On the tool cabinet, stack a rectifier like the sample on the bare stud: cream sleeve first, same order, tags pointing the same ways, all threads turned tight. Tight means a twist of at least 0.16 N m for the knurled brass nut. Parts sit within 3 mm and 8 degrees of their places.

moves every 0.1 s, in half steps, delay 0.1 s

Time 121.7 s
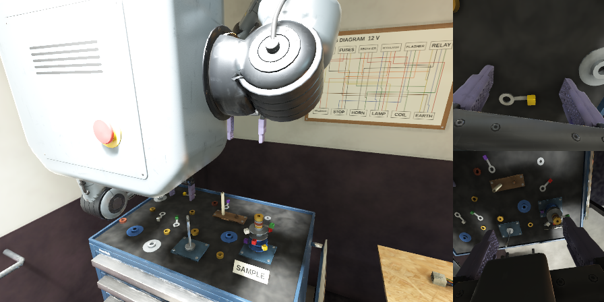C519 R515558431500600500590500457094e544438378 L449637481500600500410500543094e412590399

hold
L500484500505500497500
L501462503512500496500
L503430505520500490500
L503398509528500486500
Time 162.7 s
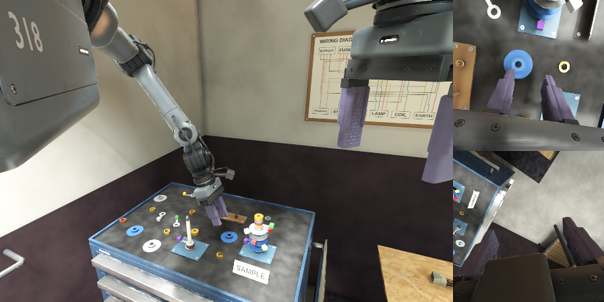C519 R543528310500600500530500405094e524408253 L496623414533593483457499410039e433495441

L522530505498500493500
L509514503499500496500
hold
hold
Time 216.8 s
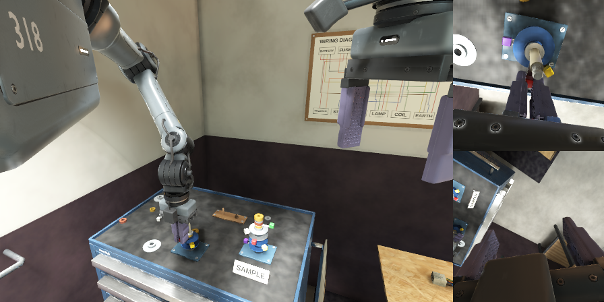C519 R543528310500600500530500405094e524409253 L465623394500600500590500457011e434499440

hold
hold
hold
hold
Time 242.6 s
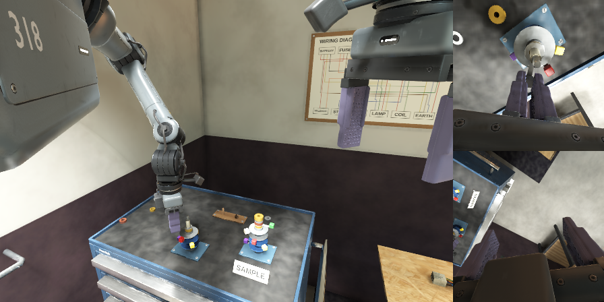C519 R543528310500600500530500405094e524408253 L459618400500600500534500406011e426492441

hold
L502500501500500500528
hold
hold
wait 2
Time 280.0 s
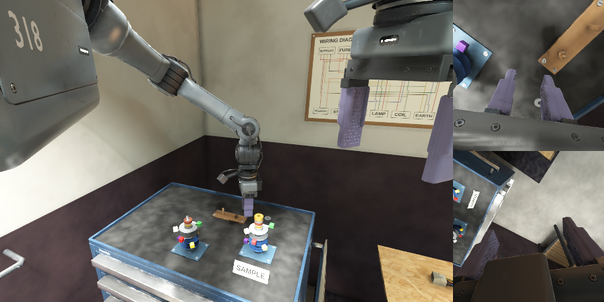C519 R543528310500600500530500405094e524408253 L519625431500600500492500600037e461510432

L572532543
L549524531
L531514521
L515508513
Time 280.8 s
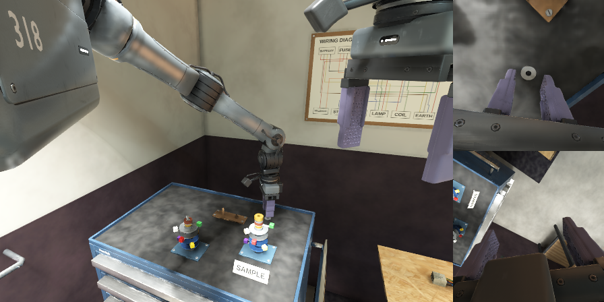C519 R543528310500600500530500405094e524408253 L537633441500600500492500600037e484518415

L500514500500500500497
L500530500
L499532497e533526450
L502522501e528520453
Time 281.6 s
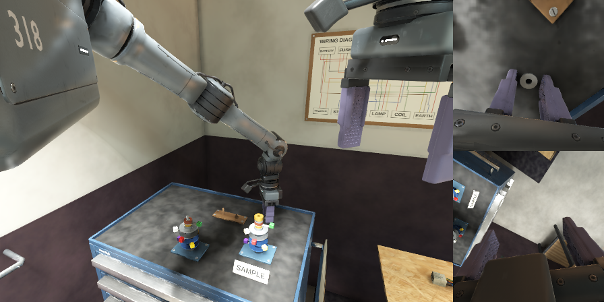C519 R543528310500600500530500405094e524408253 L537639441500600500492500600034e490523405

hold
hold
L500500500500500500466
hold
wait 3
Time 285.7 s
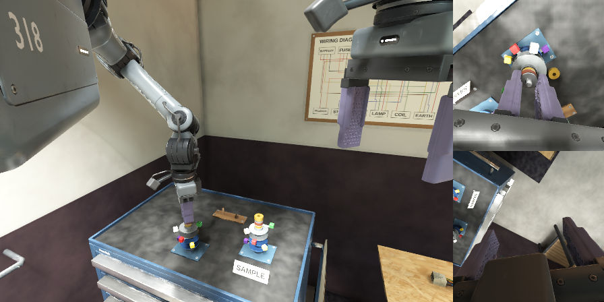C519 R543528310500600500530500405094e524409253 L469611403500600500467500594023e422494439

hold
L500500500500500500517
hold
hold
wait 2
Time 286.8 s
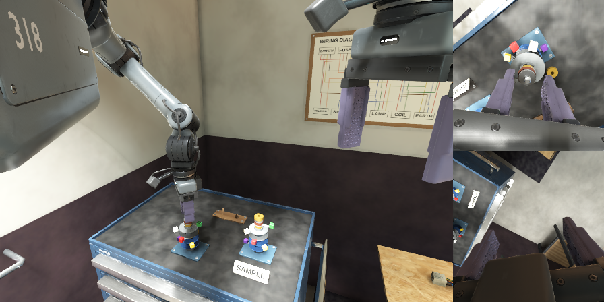C519 R543528310500600500530500405094e524409253 L469608404500600500463500593040e421492440

L504496556500454500500
L504516550500460500500
L504542539500468500500
L504570533500472500500
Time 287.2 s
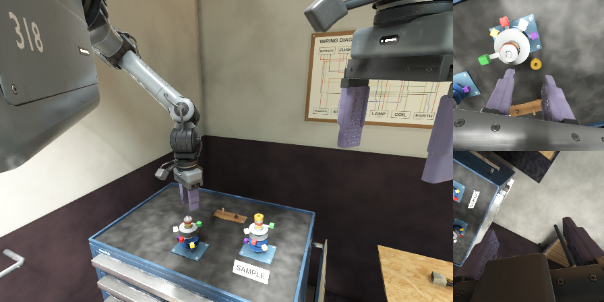C519 R543529310500600500530500405094e524409253 L470607415500600500437500578040e419488440

L501586523500478500500
L501588515500486500500e524554491
L501572509500494500500
L502546507501496498500
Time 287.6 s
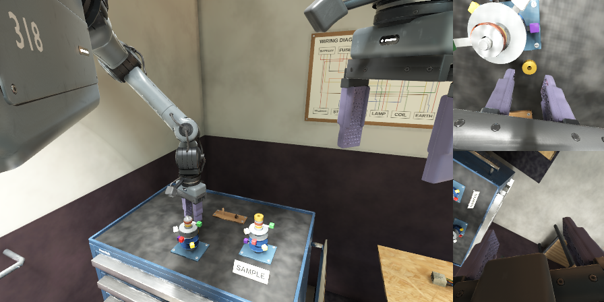C519 R543528310500600500530500405094e524408253 L470625420499600500425500566040e423499439

L497526503
L497510501500500500500
L502500501
hold
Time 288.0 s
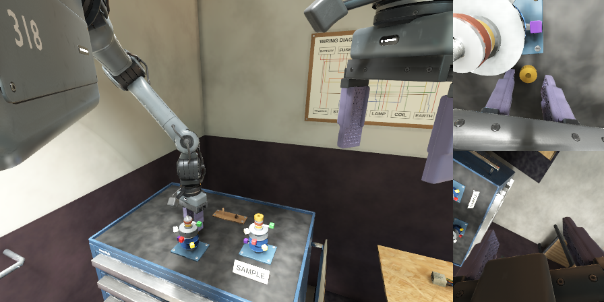C519 R543529310500600500530500405094e524408253 L470632421500600500424500565040e425503437

hold
L500514500500500500496
L500530500
L501530498
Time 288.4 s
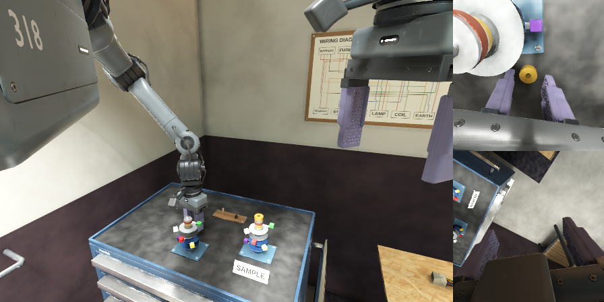C519 R543529310500600500530500405094e524408253 L470634422500600500424500565040e425504437

L500522500
hold
hold
L500500500
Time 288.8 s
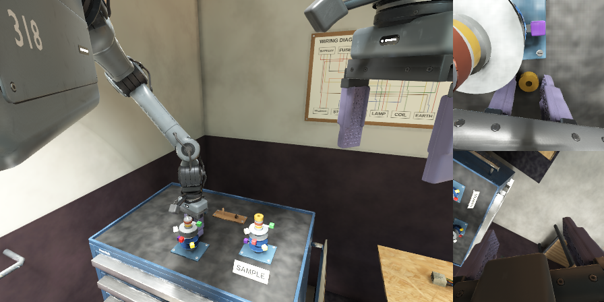C519 R543528310500600500530500405094e524408253 L471638421500600500424500565036e427508436

hold
hold
hold
L500500500500500500464
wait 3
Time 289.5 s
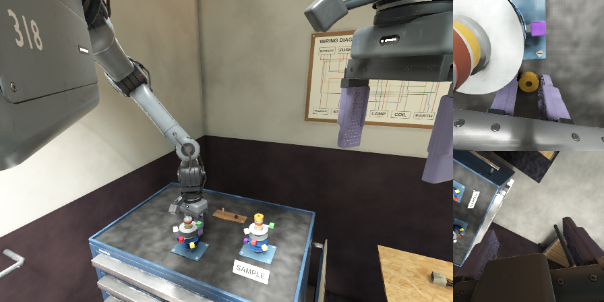C519 R543528310500600500530500405094e524408253 L470638421500600500424500565025e427508436

hold
hold
L500488500
L500466500
L501440498500502500500
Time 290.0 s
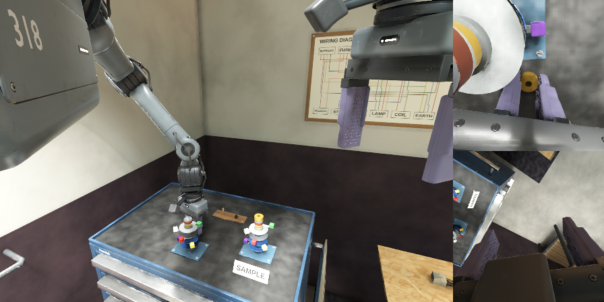C519 R543528310500600500530500405094e524408253 L470637421500600500424500565024e427507436

L499414491500504500500
L498408487500506500500
L498418487500506500500
L499432477499508502500
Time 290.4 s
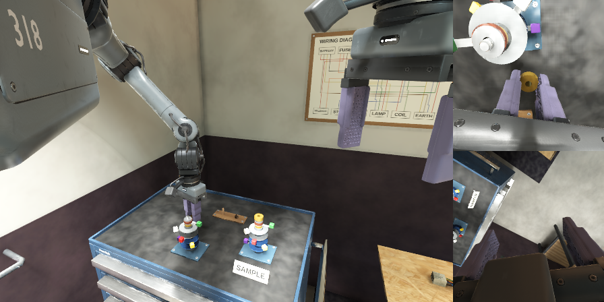C519 R543528310500600500530500405094e524408253 L470620420500600500426500567024e422495439

L497442465499514502500
L497454451500520500500
L495468439500526500500
L496484444500524500500
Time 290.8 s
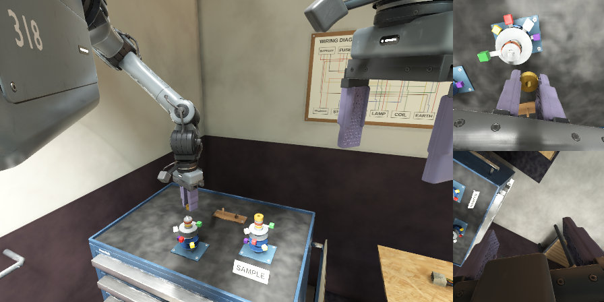C519 R543529310500600500530500405094e524408253 L470607412500600500433500574024e420488440

L496500461500514500500
L498506480498508499500
hold
L500500500
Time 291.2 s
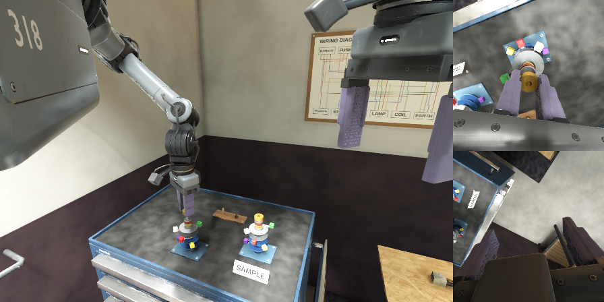C519 R543528310500600500530500405094e524408253 L469605403500600500443500582024e421491440

hold
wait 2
L502502501
L502506501
L500508500
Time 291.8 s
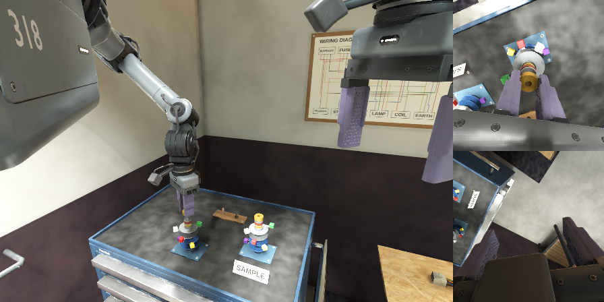C519 R543528310500600500530500405094e524408253 L469606403500600500443500582024e421491440

L498510499
L500510500
L500510500
L500500500
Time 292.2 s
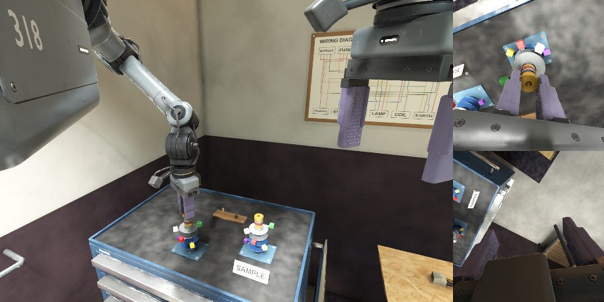C519 R543528310500600500530500405094e524408253 L469607403500600500443500582024e421492440

hold
hold
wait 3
L501500498500544500500
L501502498500588500500
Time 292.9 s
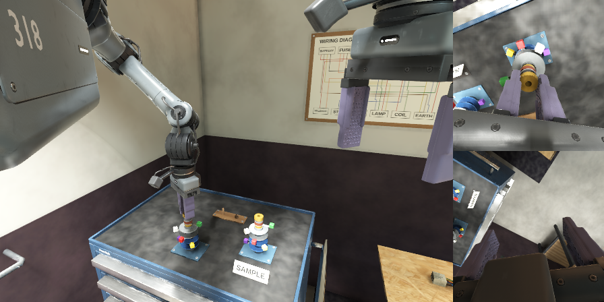C519 R543528310500600500530500405094e524408253 L469607403500600500443500582024e421492440

L500502500500604500500
L500502500500606500500
L500502500500606500500
L500502500500604500500
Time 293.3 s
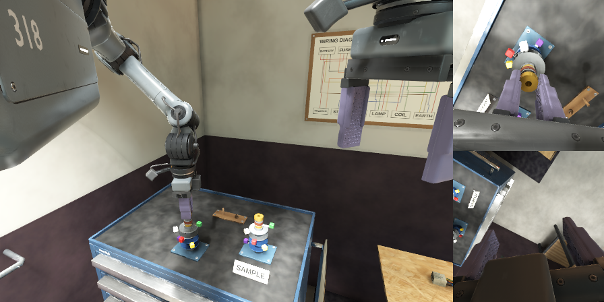C519 R543528310500600500530500405094e524408253 L469608403500600500513500599024e421492440

L500502500500606500500
L500502500502606501500
L500502500500606500500
L500502500500606500500
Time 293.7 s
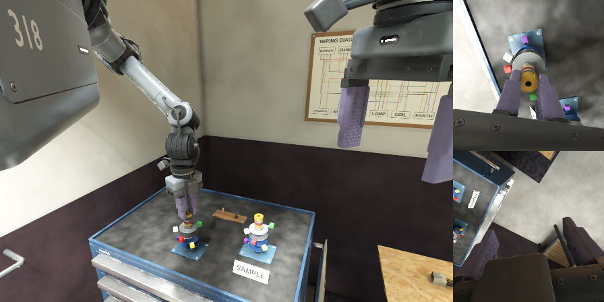C519 R543529310500600500530500405094e524408253 L469608403500600500580500560024e421492440

L500502500500606500500
L500502500500606500500
L501502498500604500500
L501502498500604500500
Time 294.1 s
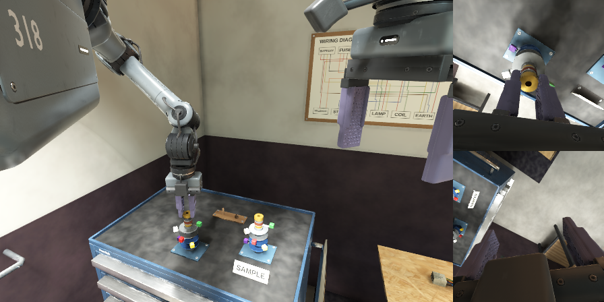C519 R543529310500600500530500405094e524408253 L469608403500600500599500483024e421492440

L501502498500606500500
L501502498500606500500
L501502498500606500500
L501502498500606500500
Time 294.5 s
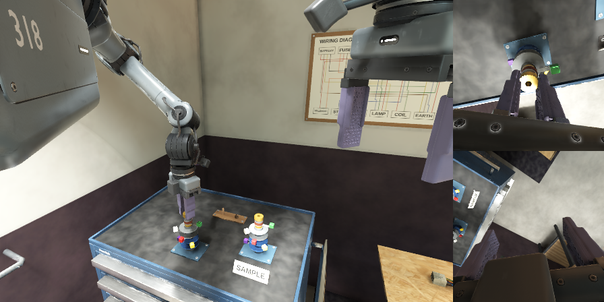C519 R543528310500600500530500405094e524408253 L469608403500600500556500417024e421492440

L501502498500606500500
L501502498500606500500
L501502498500604500500
L501502498500606500500
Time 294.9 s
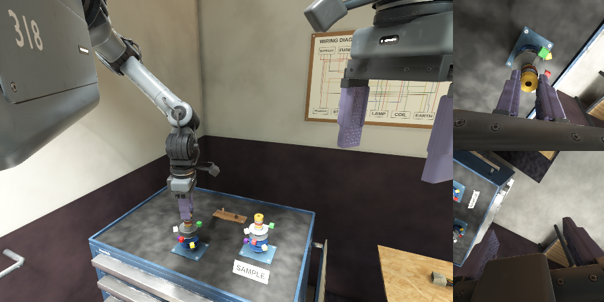C519 R543529310500600500530500405094e524408253 L469608403500600500479500402024e421492440

L501502498500606500500
L501502498500606500500
L501502498500606500500e506496502
L501502498499598502500
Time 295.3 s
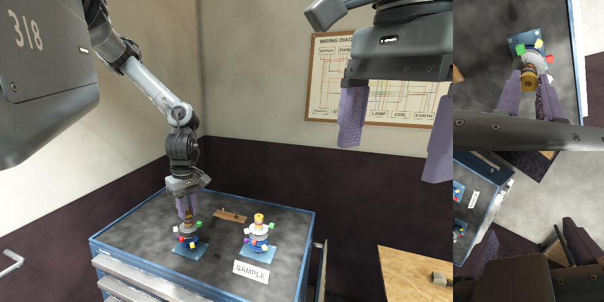C519 R543529310500600500530500405094e524408253 L469608403500600500415500447024e421492440

L501502498499560502500
L501502498500520500500
hold
hold
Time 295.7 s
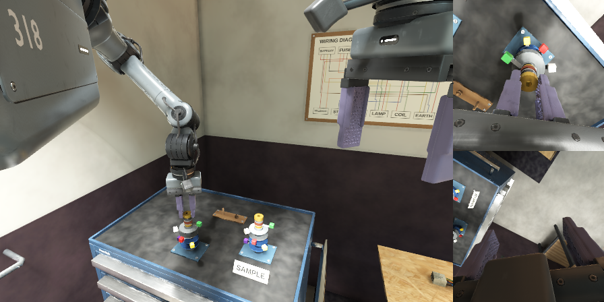C519 R543528310500600500530500405094e524408253 L469608403500600500400500491024e422492440

L501502498500500500510
hold
hold
hold
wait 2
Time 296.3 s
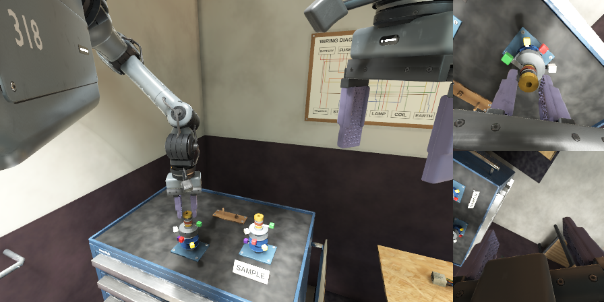C519 R543529310500600500530500405094e524408253 L469608403500600500400500492034e422492440

L499500502500492500500
L499500502500450500500
L500498500500406500500
L500498500500388500500
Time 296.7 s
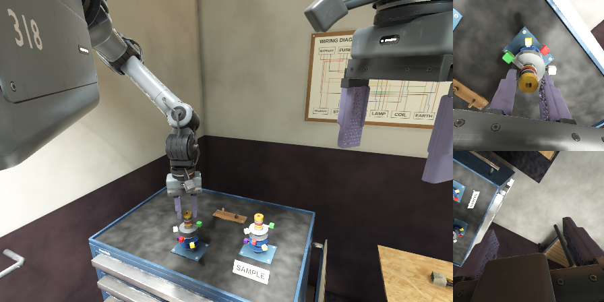C519 R543528310500600500530500405094e524408253 L469608403500600500403500476034e422492440

L500500500500384500500
L500502500500384500500
L500500500500384500500
L500500500500384500500
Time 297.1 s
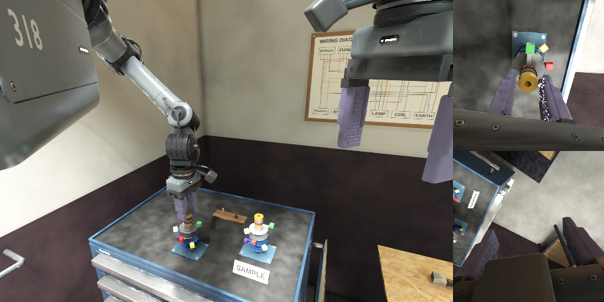C519 R543528310500600500530500405094e524408253 L469608403500600500456500410034e422492440

L500500500500384500500
L500500500500384500500
L500500500500384500500
L500500500500384500500
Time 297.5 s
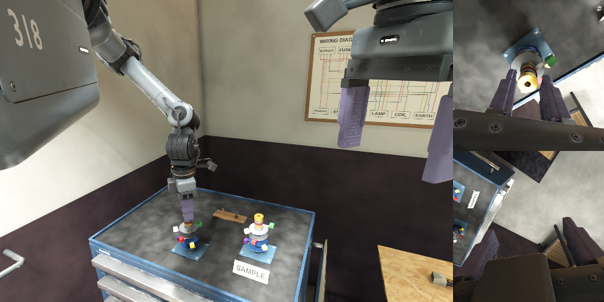C519 R543528310500600500530500405094e524408253 L469608403500600500541500409034e422492440

L500500500500384500500
L500500500500384500500
L500500500502384501500
L500500500502384501500
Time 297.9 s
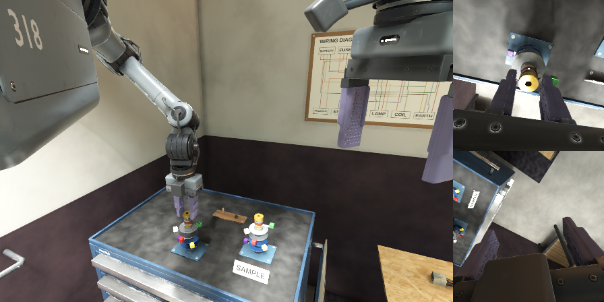C519 R543528310500600500530500405094e524408253 L469608403500600500597500475034e421492440

L500500500500384500500
L500500500500384500500e505494504
L500500500500384500500
L502498501500384500500
